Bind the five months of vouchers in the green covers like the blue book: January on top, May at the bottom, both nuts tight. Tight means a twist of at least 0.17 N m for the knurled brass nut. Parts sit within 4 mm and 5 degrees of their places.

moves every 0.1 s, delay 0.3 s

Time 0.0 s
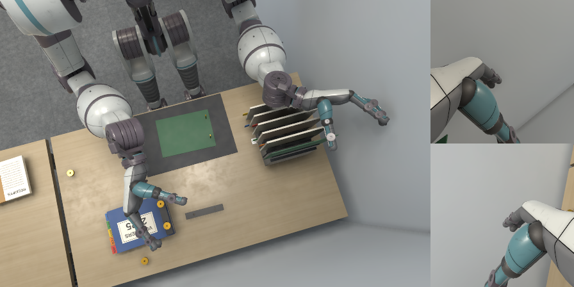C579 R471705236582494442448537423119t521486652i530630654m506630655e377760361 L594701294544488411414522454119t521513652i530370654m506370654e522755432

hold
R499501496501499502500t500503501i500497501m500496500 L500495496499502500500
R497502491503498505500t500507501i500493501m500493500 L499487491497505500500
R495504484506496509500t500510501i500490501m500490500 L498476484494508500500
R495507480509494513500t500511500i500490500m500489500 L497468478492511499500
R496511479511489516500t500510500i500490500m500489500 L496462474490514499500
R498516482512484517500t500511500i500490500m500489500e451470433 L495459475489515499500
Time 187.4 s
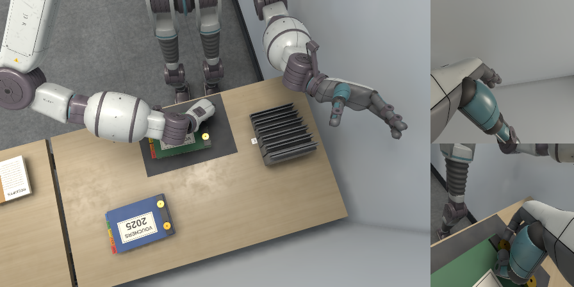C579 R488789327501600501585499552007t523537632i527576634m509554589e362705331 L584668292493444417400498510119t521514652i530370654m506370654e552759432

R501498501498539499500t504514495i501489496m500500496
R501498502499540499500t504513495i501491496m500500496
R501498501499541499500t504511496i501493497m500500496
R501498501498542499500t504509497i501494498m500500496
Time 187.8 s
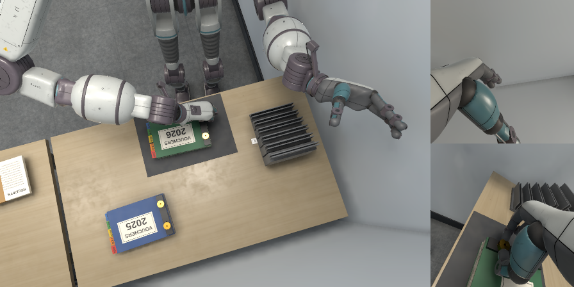C579 R488789327502600501600498505007t522537633i527575634m509554585e354708340 L585668292493444417401498510119t521514652i530370654m506370654e552759432

R501498501498543499500t504508497i501495498m500501497
R501498501498546500500t503506498i500497499e522548557
R501499501498551501500m500502499
R501499501498555501500t503505498i500498499e551554559
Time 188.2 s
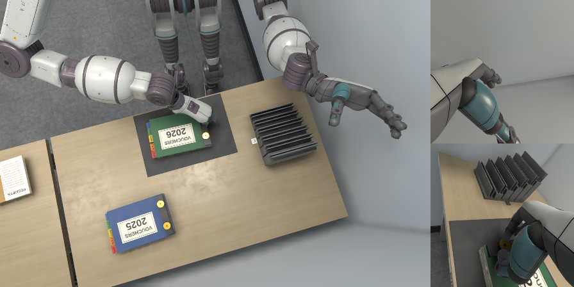C579 R487789327502600500586498450007t523537633i527576635m509554580e351723360 L584668292493444417401498510119t521514652i530370654m506370654e552759433

R501499501498557501500
R501499501498557501500e573546551
R501499501498557502500
R500499501499552503500i500496499
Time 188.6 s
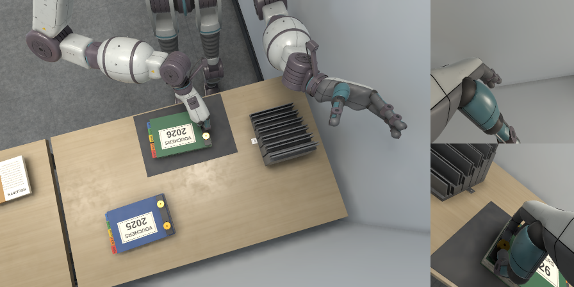C579 R487789328502600498532498405009t523536633i526576635m509556579e364742383 L584668292493444417400498510119t521514652i530370654m506370654e552759433

R500499501499545502500t501506498e578522542
R500500501499532502500t500503499i500498499
R499500502500517502500t499500500i500501500
R499500501500506502500t500499500
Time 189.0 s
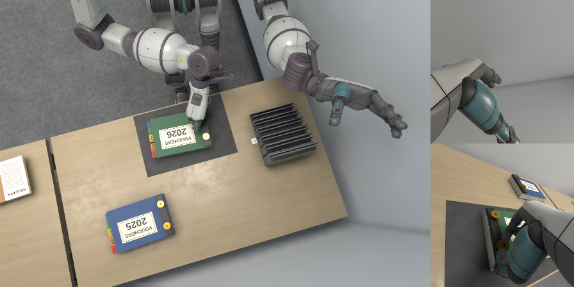C579 R487788328499600497452497412009t524537633i526576635m509556579e401760406 L585668292493444417400498510119t521514652i530370654m506370654e552759432

R499500501t500499500i500501500
R499500501t500499500
Rt500498500i500502500
Rt500496500i500503500
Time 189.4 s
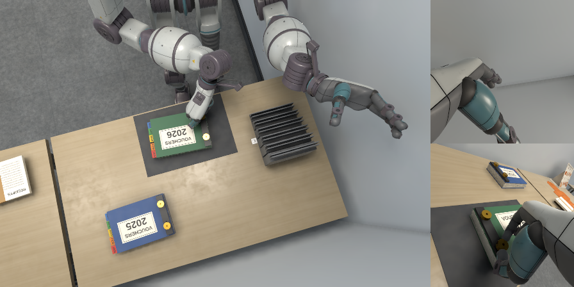C579 R487789329497600497439496421011t524536634i526577635m509556579e409762410 L584668292493444417400498510119t521514652i530370654m506370654e552759432

hold
R501500499500501500500t500500499i500503500m500499505
R502500499500503500500t500502500m500498509
R502500498500495500500m500498509
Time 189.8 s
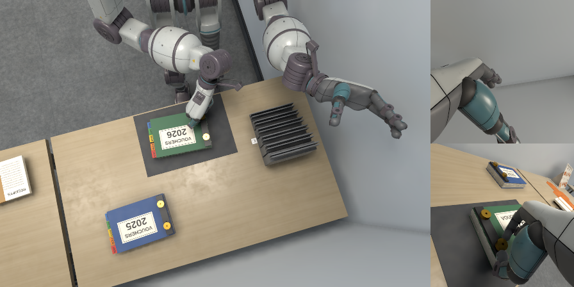C579 R487789329497600497439496421015t524533634i526580635m509556579e409762410 L585668292493444417400498510119t521514652i530370654m506370654e552759432

R501500499500480500500i499501500m500500507
R499500498500464500500m500500506
R498500498500453500500e428482472
R498500499500446500500
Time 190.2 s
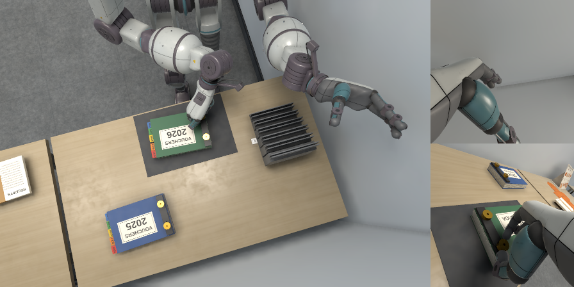C579 R488789329497600497443496418014t524534633i526582635m509554588e409762410 L585668292493444417400498510119t521514652i530370654m506370654e552759432

R499500499501444499500e418464454
R500500499502443499500
R500499499502443499500
R500499499502446498500e446447440
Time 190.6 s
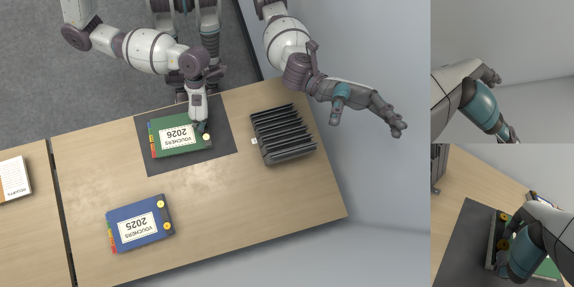C579 R487789328497600495506496400014t524534634i526583635m509554592e384755400 L584668292493444418400498510119t521514652i530370654m506370654e552759432

R500499499502451498500
R500499499502454498500
R501500500503456499500
R501499499503458499500
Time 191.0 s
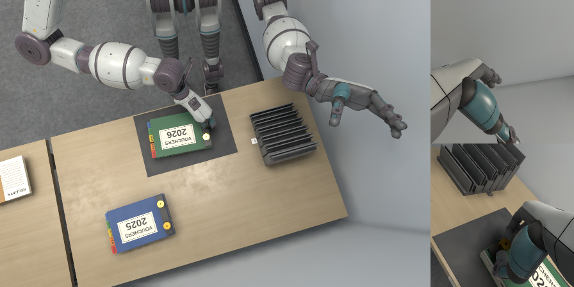C579 R487789327500600496579498439014t524534634i526583635m509554592e355732371 L584668292493444418400498510119t521514652i530370654m506370654e552759432

R501499498503459499500
R500500498503460499500
R500499498502460500500
R501499499502458500500
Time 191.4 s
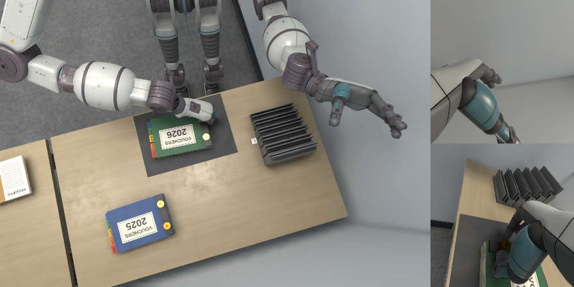C579 R488789327501600498599499488014t524534634i526583635m509554592e352719354 L584668292493444417400498509119t521514652i530370654m506370654e552759432

R502499500502455500500
R502499500502454500500t500502500
R502499500502455501500t500505500
R502499501502465501500
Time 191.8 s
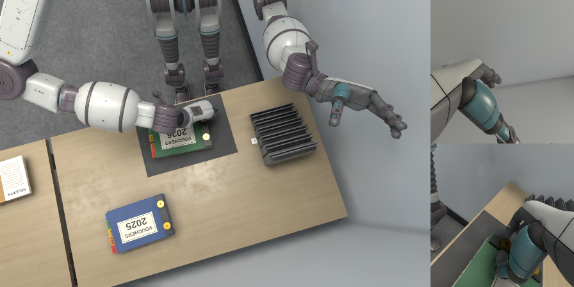C579 R488788327502600500586498551014t524534634i526583635m509554592e361706332 L584668292493444417400498509119t521514652i530370654m506370654e552759432

R502499502501492501500
R501499502500520501500
R499500502500539500500t500500499i501496499
R498499502500546500500t501508495i502489495m500500497
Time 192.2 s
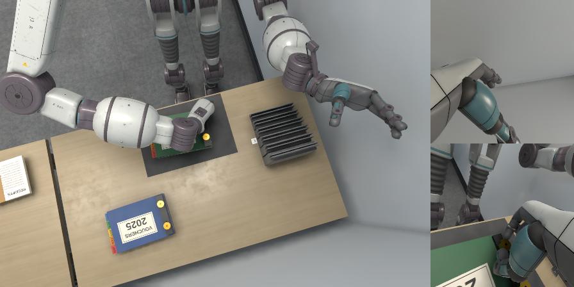C579 R489788327501600502555497584010t524538634i526583635m509554592e372705324 L585668292493444417400498509119t521514652i530370654m506370654e552759432

R499500502500546499500t502516491i503482491m500499496
R501499501499543499500t503520490i504482491
R501498500499541499500i503484492m500500496
R501497499499540498500t503519492i503483492m500500496
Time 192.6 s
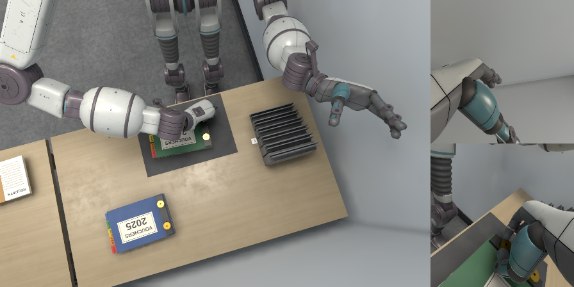C579 R488788327500600502590499544007t524539632i526578634m509554591e362707332 L584668292493444417400498510119t521514652i530370654m506370654e552759433

R500497500498540498500t502517493i501484493m500500496
R499498500498541499500t502514495i502486494m500500496
R499498500498543500500t502511496i502488495m500500496
R499498499498545500500t502507497i502491496m500500496e513545556
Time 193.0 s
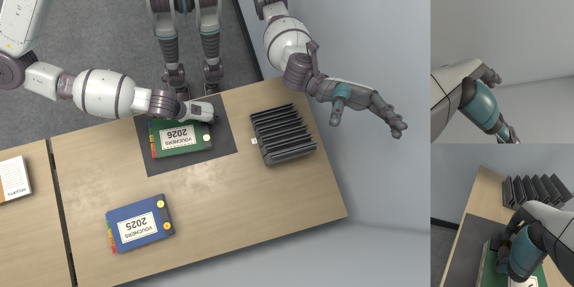C579 R489789327502600500598498482002t524542631i527577634m509553585e352717351 L585668292493444417401498510119t521514652i530370654m506370654e552759433

R499498499498549500500t502504498i501493497m500501497
R498499499498553500500t501502499i500495498m500501498
R498499501498556500500t501501500i500497499m500502498e553552561
R498499501498557501500t500501500i500498499
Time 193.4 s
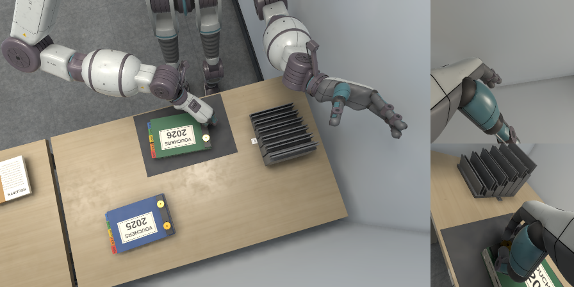C579 R488789327501600499569499427004t524541632i527577635m509554580e357735373 L585668292493444417400498510119t521514652i530370654m506370654e552759433

R499499501498557501500t500501500i500498499m500501500e574541549
R499500502498557501500t500501500m500500501
R499499502498551502500m500500502
R499500503499542502500i500498499e574518541
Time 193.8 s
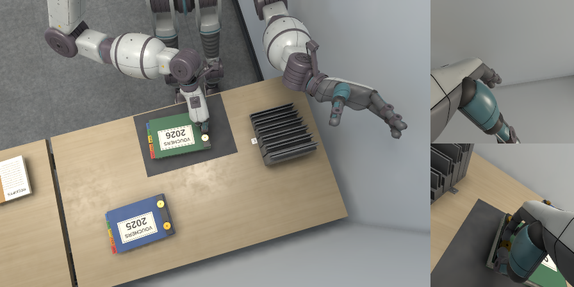C579 R488789327500600498507498400006t525540633i527578635m509556579e374750391 L584668292493444417400498510119t521514652i530370654m506370654e552759432

R499500503499528502500t500501500i500499500m500500501
Rt500500499i500501500m500500499
R498500501499493502500t500499500
R498500500500477501500t500498500
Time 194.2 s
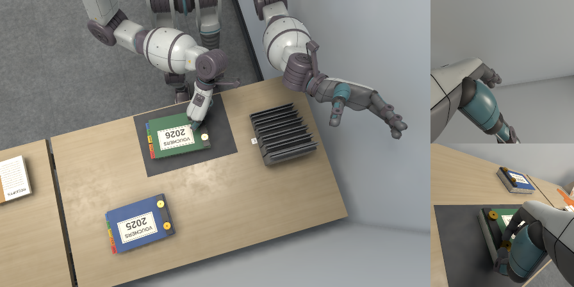C579 R488789328498600498445497417007t525540633i526578635m509556581e404761408 L585668292493444417400498510119t521514652i530370654m506370654e552759432

R498500499500462500500i500501499
R499499498500451500500t500497500i500502500e424480469
R499499499500445500500t500496500i500503500
R499499498501443499500e419462450
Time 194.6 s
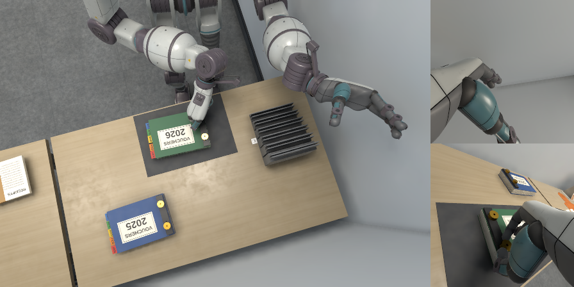C579 R487789328497600497458496409009t525538633i526579635m509556580e404761410 L585668292493444417400498510119t521514652i530370654m506370654e552759432

R500500499502443498500
R500499499502444498500t499499500m500499505e436448438
R500499499502447498500t499500500m500499506
R500499499502451498500
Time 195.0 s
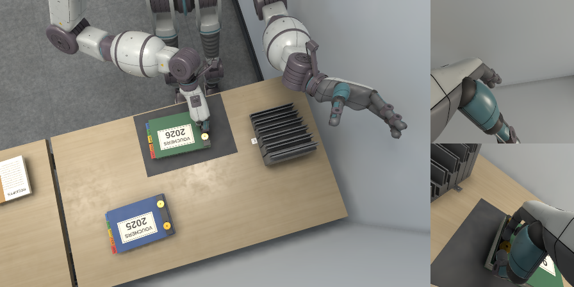C579 R487789328498600496533497406014t525534633i526582635m509556579e374751394 L584668292493444417400498510119t521514652i530370654m506370654e552759432

R501500499503455498500
R501499499502457499500
R500499498502458499500
R500499497503458499500t499501500
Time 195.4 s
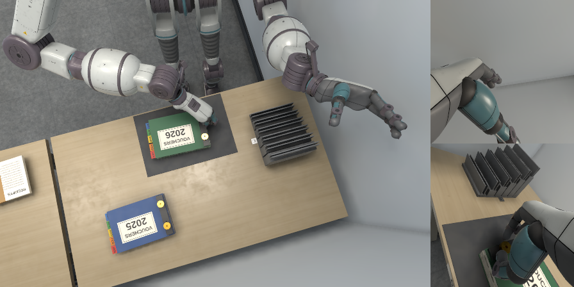C579 R488789328501600497591498458014t525534633i526582635m509554585e352727364 L584668292493444417400498510119t521514652i530370654m506370654e552759432

R501499497503459500500
R502499498502458500500t499502499
R502500500502456500500
R502499499502453500500
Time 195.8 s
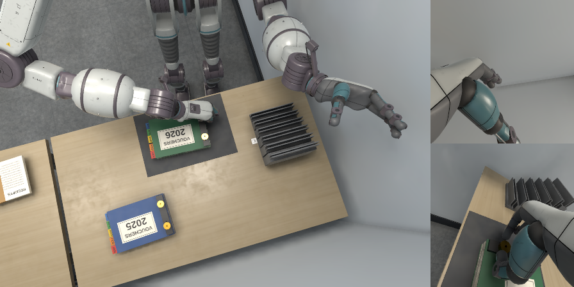C579 R488788327502600499599499515014t524534633i526582635m509555585e354711342 L584668292493444417400498509119t521514652i530370654m506370654e552759432

R503499500502454501500
R503499500502457501500
R502499500502469501500t501500500
R501499501501485501500
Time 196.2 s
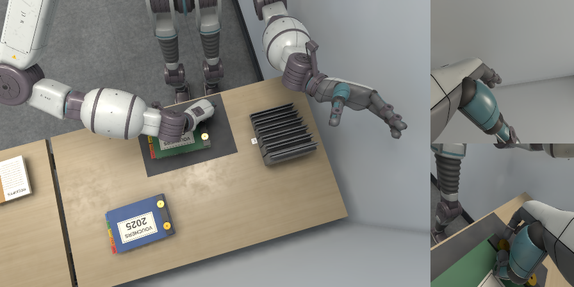C579 R488788327502600501576498565013t524535633i526582635m509555585e363706331 L584668292493444417400498509119t521514652i530370654m506370654e552759432

Rt501499501m500500501
Rm500500503
R500500500
hold
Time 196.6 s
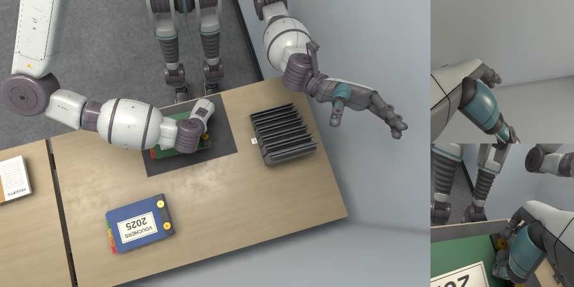C579 R489788327501600503548497587013t525535633i526582635m509554586e375706323 L585668292493444417400498510119t521514652i530370654m506370654e552759432

Rt499502500i499498500m500500505
R499500501500502500500t499505500i500495500
R497500502500507500500
R497500501500517499500t500501499i500498499
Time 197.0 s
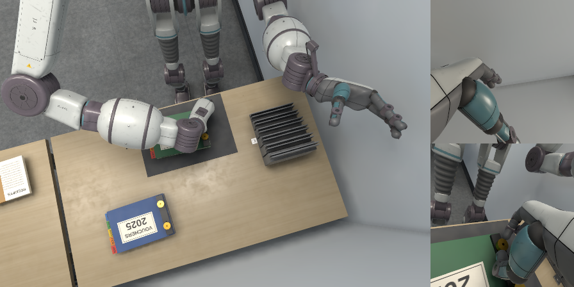C579 R489788327500600503548497587014t525534634i526582635m509554588e376706323 L585668292493444417400498510119t521514652i530370654m506370654e552759432

R497500501500528499500t502508496i501494496m500500498
R498500501500538499500t503515493i502488493m500499496
R499499501500544499500t503517492i503486492
R499499501499545499500t503517493i503485493m500500496
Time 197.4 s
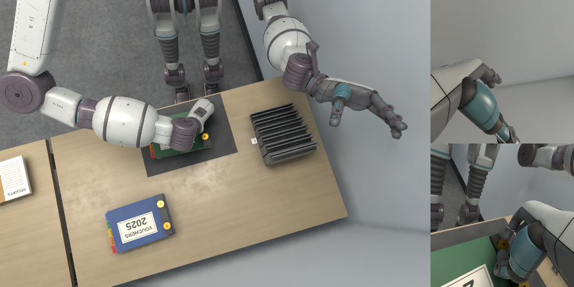C579 R488788327501600502567497574009t523537633i526577634m509554592e369706328 L585668292493444417400498510119t521514652i530370654m506370654e552759433

R499498501499543499500t503516494i503486494m500500496
R500498502499541499500t502515494i502487494m500500496
R500499502499540499500t502513495i502488495m500500496
R500499502499540499500t502511495i501490496m500500496
